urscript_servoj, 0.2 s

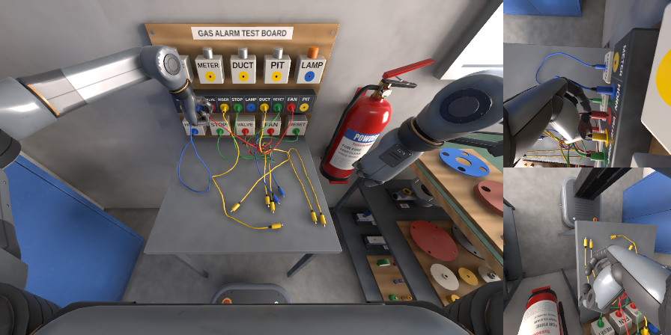R joints 80 120 -76 130 -69 68 69, 406 -307 955, 63 -29 -72, -44 63 -64, 6, tips 17 30 108, 25 63 109, 6 44 75, -13 40 67. L joints 82 66 -76 79 -75 70 -19, 665 147 941, 57 -62 -54, 37 -40 84, 0, tips 15 -38 108, 24 -52 109, 6 -44 68, -13 -42 60. Torso joints 530. Base. Head 0 50. Camera 126 0 1281, 65 0 -76, 0 -100 0
servoj([1.4035, 2.0986, -1.3193, 2.2739, -1.1970, 1.1953, 1.2093]) # right
rq_move(238) # right
set_thumb([0.017, 0.030, 0.108]) # right
set_index([0.025, 0.063, 0.109]) # right
set_middle([0.006, 0.044, 0.075]) # right
set_ring([-0.013, 0.040, 0.067]) # right
servoj([1.4380, 1.1464, -1.3184, 1.3748, -1.3155, 1.2181, -0.3258]) # left
rq_move(255) # left
set_thumb([0.015, -0.038, 0.108]) # left
set_index([0.024, -0.052, 0.109]) # left
set_middle([0.006, -0.044, 0.068]) # left
set_ring([-0.013, -0.042, 0.060]) # left
set_torso([0.530])
set_base([0.000, 0.000, 0.0000])
set_head([-0.0013, 0.8685])

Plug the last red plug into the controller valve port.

servoj([1.4017, 2.0899, -1.3200, 2.2673, -1.1995, 1.1957, 1.2107]) # right
set_middle([0.006, 0.044, 0.074]) # right
servoj([1.4416, 1.1233, -1.3179, 1.3298, -1.3127, 1.2224, -0.3463]) # left
set_thumb([0.018, -0.049, 0.102]) # left
set_index([0.023, -0.042, 0.103]) # left
set_middle([0.006, -0.044, 0.067]) # left
set_ring([-0.013, -0.041, 0.059]) # left
set_base([0.000, 0.000, 0.0003])
